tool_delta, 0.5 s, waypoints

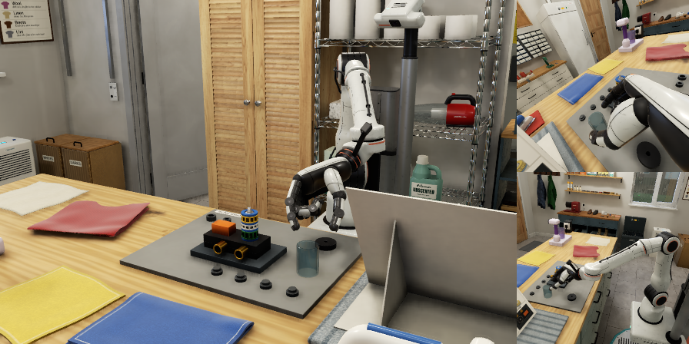R 119 458 1116, -8 64 -76, -99 0 10, 41, tips 21 23 177, 21 110 178, 8 62 105, -14 57 94, -30 55 85. Base. Camera 578, -1 29 96, 100 2 0

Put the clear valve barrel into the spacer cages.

R503508519500500500501i500500500m500500500r500500499l500500500 B500500500
